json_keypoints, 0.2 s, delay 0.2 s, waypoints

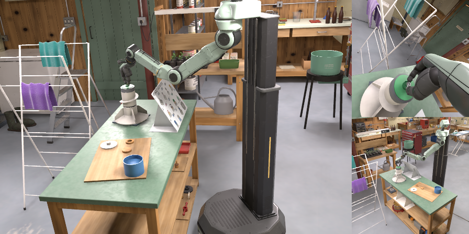R 571 -586 283, 1 0 -100, 22 -98 0, 4, tips 13 39 147, 22 72 149, 8 53 80, -13 50 71. Base. Camera 888 1737 982, -25 -89 -39, -95 30 -7
{"arm": {"points": [570.0, -586.7, 403.0, 568.1, -574.5, 283.0, 573.5, -598.4, 283.0], "thumb": [12.9, 38.9, 147.4], "index": [22.2, 71.9, 149.2], "middle": [8.3, 53.0, 79.7], "ring": [-13.4, 49.8, 71.1]}, "base": [0.0, 0.0, 0.000]}

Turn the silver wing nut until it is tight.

{"arm": {"points": [569.2, -586.6, 403.2, 568.5, -573.8, 283.2, 569.5, -600.3, 283.2], "thumb": [19.9, 37.9, 148.4], "index": [20.4, 74.8, 150.0], "middle": [8.3, 52.6, 85.1], "ring": [-13.4, 48.7, 75.6]}, "base": [-0.1, 0.0, 0.000]}
